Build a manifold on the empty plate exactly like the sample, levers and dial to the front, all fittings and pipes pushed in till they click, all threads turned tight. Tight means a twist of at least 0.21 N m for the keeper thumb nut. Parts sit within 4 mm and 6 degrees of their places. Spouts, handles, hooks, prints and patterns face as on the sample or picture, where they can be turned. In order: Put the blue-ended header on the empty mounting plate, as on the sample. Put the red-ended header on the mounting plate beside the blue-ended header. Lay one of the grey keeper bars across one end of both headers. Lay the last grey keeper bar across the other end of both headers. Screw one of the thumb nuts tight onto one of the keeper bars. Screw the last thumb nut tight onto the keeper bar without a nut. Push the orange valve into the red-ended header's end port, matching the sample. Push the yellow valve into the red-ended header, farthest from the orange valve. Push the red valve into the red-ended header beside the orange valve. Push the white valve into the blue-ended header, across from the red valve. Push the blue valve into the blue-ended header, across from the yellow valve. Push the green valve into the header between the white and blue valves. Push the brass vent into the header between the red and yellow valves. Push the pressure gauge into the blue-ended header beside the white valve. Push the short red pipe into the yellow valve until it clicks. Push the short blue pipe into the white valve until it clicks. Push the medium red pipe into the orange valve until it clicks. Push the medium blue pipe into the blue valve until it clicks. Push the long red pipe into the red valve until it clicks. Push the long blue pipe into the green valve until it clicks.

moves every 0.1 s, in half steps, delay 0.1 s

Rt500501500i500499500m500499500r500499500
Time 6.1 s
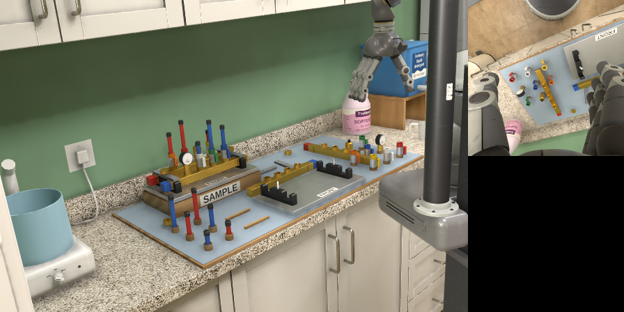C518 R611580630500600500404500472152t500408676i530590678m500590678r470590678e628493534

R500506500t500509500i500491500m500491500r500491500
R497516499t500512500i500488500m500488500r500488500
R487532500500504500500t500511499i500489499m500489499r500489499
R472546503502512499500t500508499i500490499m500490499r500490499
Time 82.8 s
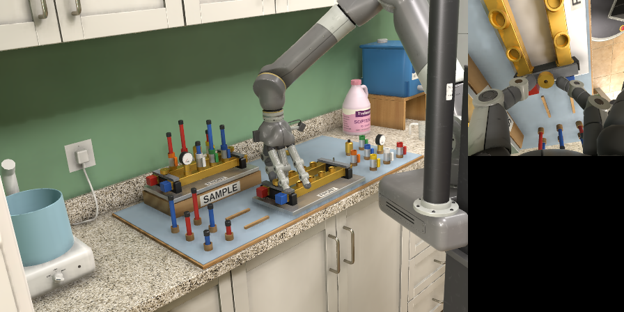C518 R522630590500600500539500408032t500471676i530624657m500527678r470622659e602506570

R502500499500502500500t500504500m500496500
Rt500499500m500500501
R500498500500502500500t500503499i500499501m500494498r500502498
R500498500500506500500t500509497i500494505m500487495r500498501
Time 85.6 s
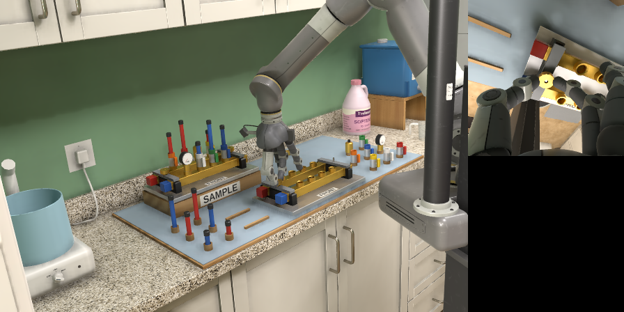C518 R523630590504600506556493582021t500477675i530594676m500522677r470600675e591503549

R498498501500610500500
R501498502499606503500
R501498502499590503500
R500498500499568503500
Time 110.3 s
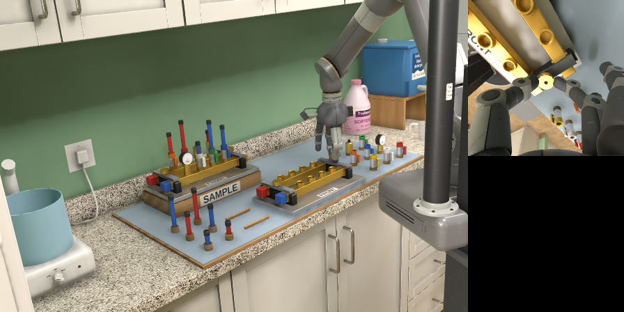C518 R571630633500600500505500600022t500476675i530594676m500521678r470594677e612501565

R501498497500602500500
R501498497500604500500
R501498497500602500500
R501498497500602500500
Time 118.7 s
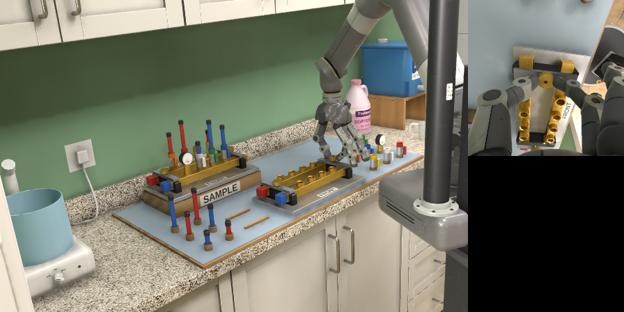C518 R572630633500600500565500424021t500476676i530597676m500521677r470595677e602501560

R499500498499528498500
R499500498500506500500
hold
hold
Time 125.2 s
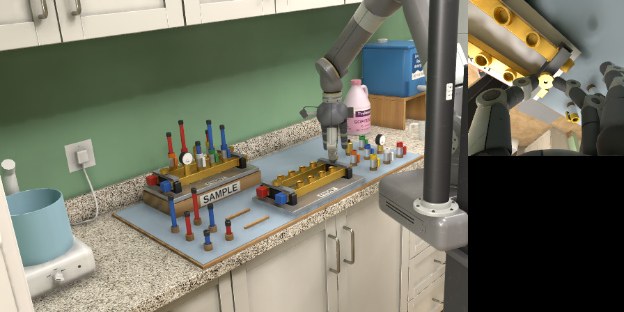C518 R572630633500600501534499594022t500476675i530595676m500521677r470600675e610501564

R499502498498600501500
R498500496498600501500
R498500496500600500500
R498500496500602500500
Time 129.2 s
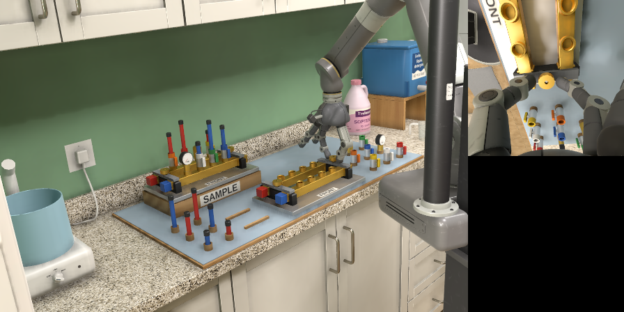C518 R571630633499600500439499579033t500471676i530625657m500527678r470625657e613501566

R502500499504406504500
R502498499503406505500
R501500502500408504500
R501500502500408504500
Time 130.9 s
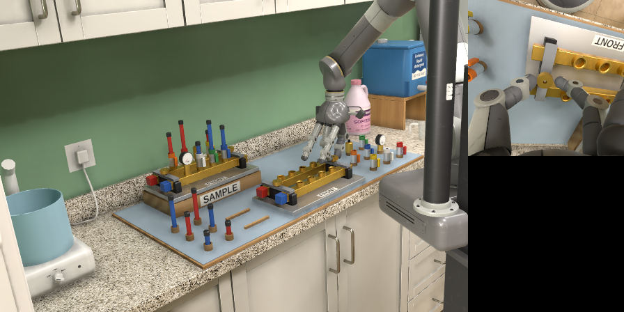C518 R572630633495600494436492424027t500473676i530625657m500524678r470625657e622502572

R500500500500502500500t500505498i500498501m500493497r500497503
R500500500500502500500t500510497i500494505m500486495r500493506
R500500500500514500500t500513495i500493506m500482493r500493506
R499498498500538500500t500512496i500492506r500492506
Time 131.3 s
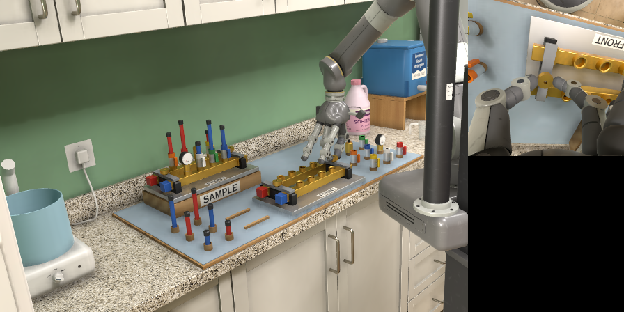C518 R572630633495600494435492425023t500475675i530622659m500521677r470622659e622502572

R501498497500562500500t500513496i500492506m500482494r500492506
R501498497502580499500i500492506r500492506
R501500497501592497500i500492505r500492505
R499500498500594496500i500492505m500482493r500492505
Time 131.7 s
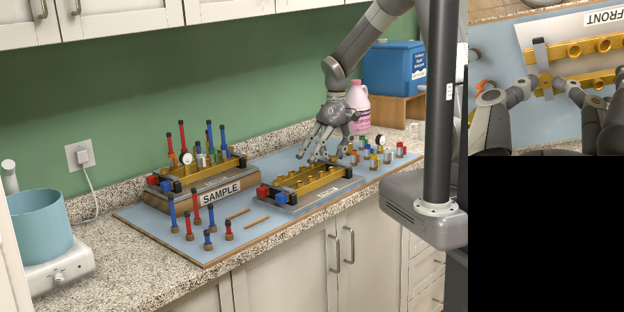C518 R572630633493600497409493459022t500476675i530613667m500521677r470613667e621501569

R499500498500594496500i500492505r500492505
R499500498500594496500i500492505r500492505
R499500498497592495500
R499500498497594495500
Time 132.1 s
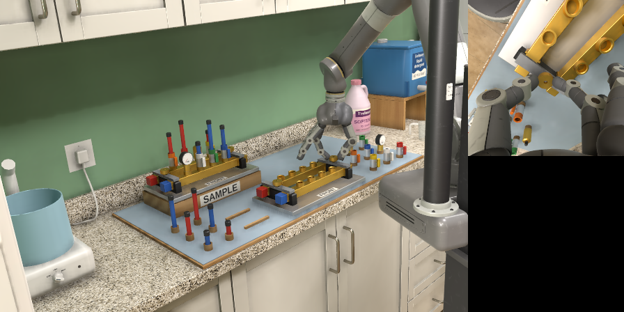C518 R572630633496600502405495530022t500476675i530603673m500521677r470603673e617500566

R500500500496598496500
R502500499496600497500
R502500499497600499500
R501500497499600498500
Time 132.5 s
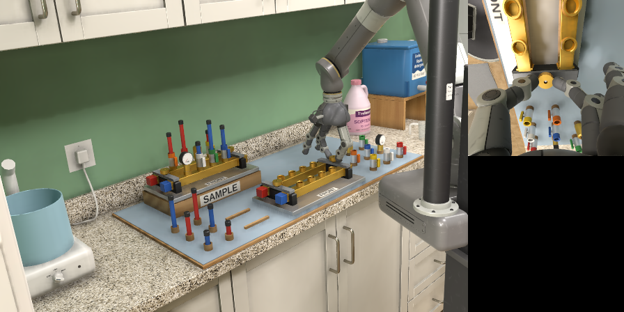C518 R571630633499600501449499586022t500476676i530599675m500521677r470600675e613501566

R501500497499602498500
R501500497498602501500
R501500497498600501500
R501500497500600500500
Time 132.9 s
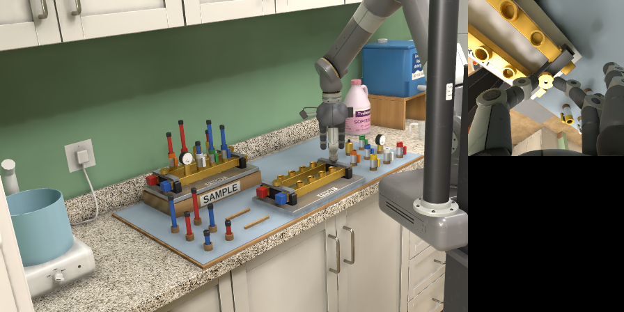C518 R571630633500600500515500599022t500476676i530599675m500521677r470599675e610501564

R501500497500602500500
R500500496500602500500
R501500497498602501500
R499500498498600501500
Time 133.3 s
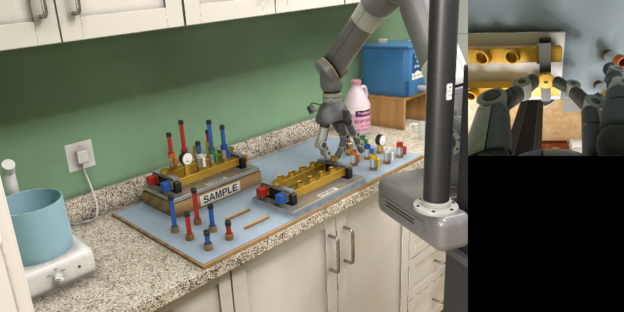C518 R572630633500600501580500561022t500476676i530599675m500521677r470599675e607501562

R499500498500600500500
R498500496500602500500
R498500496500602500500
R499500498500604500500
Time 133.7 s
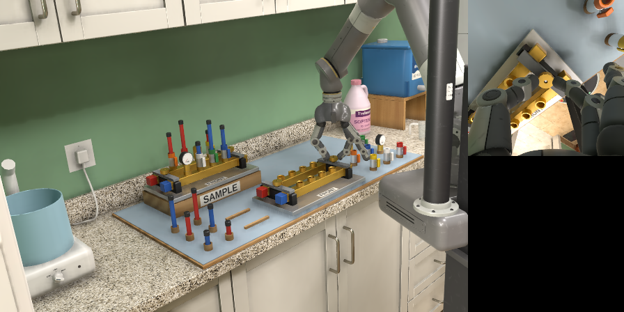C518 R572630633500600500598500478022t500476676i530599675m500521677r470599675e604501561

R499500498500604500500
R499500498497592499500
R499500498496574497500
R499500498497546499500
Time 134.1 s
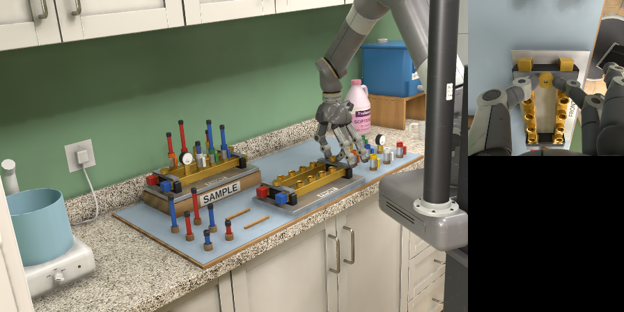C518 R572630633500600499556499417022t500476676i530599675m500521677r470599675e600502559

hold
hold
Rt500511496m500485495
Rt500504498m500494498
R499500498500496500500t500499500m500501500
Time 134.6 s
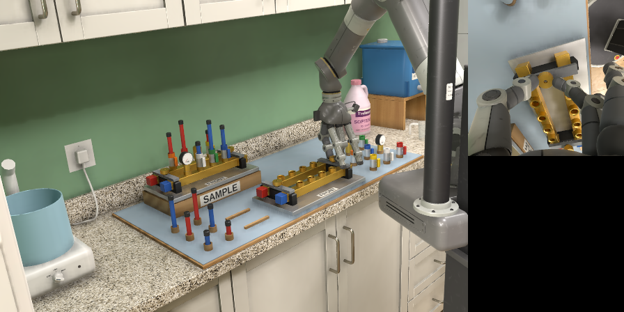C518 R572630633501600498538498407022t500476676i530599675m500521677r470599675e599502559

R499500498500492500500t500498500m500502500
R499500498503470501500t500498500m500503500
R500500500503444501500t500498500m500503500
R500500500503420501500m500502500
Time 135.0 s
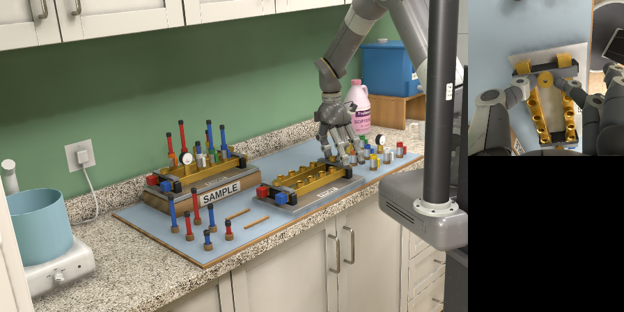C518 R571630632501600499552499415027t500473676i530599675m500523677r470599675e600502559

R501500502501404502500
R502500499501398502500t500499500i500510494m500501500r500510494
R502500499500398500500i500518489m500502501r500517489
R500500500500398500500i500519487r500518488
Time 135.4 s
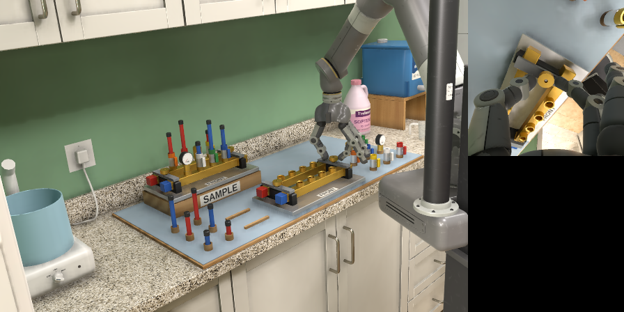C518 R572630632500600500596500471030t500472676i530604672m500525677r470604672e604501560

R498498501500400500500r500512491
R500498500500400500500i500509492r500509492
R500500500500400500500i500506495
R500500500500398500500i500505496r500507494
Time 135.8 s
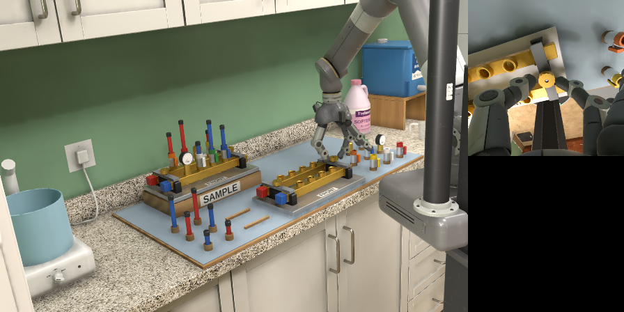C518 R571630632500600500589500546032t500471676i530621660m500526678r470618663e607501562

R500500500500400500500
R502500499500400500500r500504497
R502500499500400500500r500503497
R500500500500400500500
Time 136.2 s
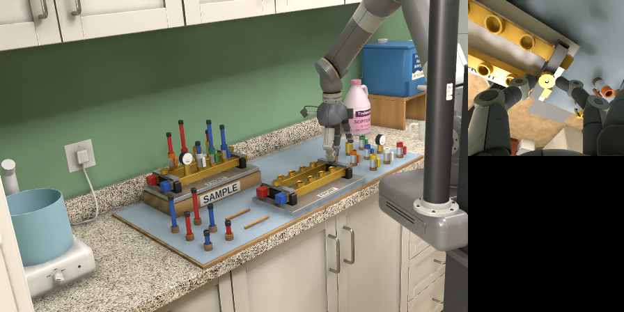C518 R572630632500600501531499595032t500471676i530625657m500526678r470623659e610501564

R500500500500398500500
R500500500500398500500
R500500500500400500500
R500500500500400500500
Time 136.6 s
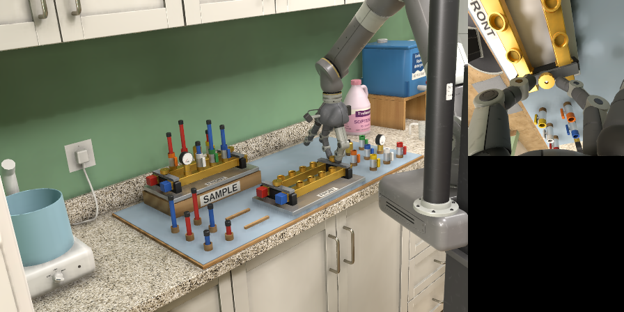C518 R571630633500600501464499593032t500471676i530625657m500526678r470625657e612501565

R503500501504402503500
R503498501503406505500
R502498499503408505500
R500500500503408505500
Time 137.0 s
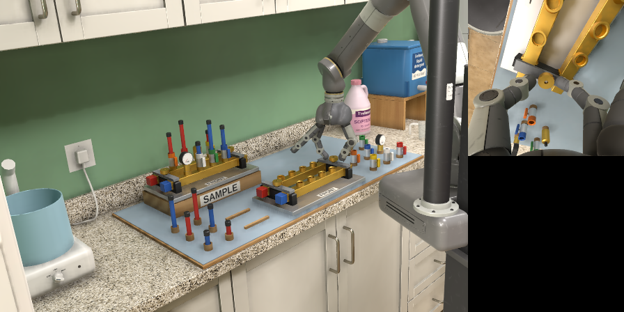C518 R572630633496600501407496536032t500471676i530625657m500526678r470625657e616500566

R500500500500408504500
R503500501499406503500
R501500502499404503500
R499500503499410503500
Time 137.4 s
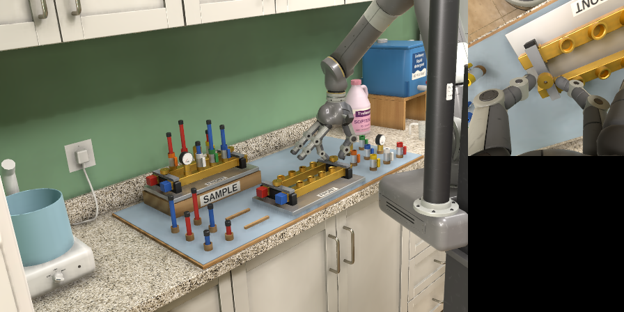C518 R572630633494600498406493466032t500471676i530625657m500526678r470625657e620501568

R499500503498422501500
R500500500500444500500
R500500500500474500500
hold
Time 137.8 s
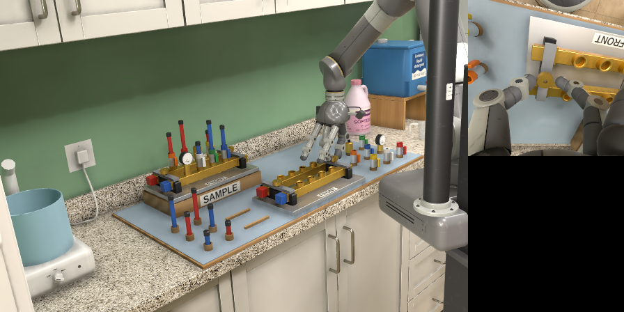C518 R572630633495600494435492424032t500471676i530625657m500526678r470625657e622502572

hold
Rt500504500m500497500
R500498500500502500500t500505500m500495500
Rt500505500m500495500
R500500500500502500500t500502499m500498499r500499501
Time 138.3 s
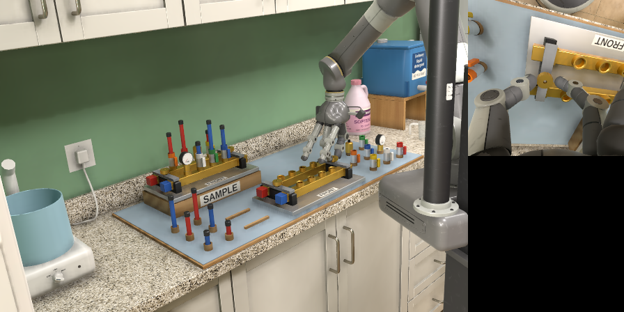C518 R572630633495600494435492424028t500473676i530625657m500524678r470625657e622502572

Rt500506498i500497502m500493497r500496504
R499500498500506500500t500510496i500494505m500485494r500493506
R499500498500528500500t500513495i500493506m500482493r500493506
R500498500500552500500i500492506m500484494r500492506
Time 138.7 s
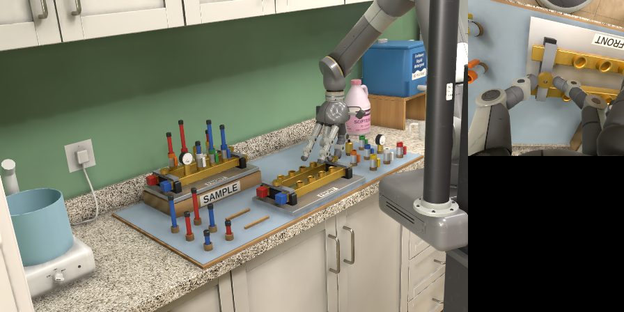C518 R572630633495600494433492426023t500475676i530621660m500521677r470622660e622502572

R500498500500574500500t500514495i500492506m500483494r500492506
R501500497502590499500i500492506r500492506
R501500497501594497500i500492505r500492505
R499498498500594496500i500492505r500492505
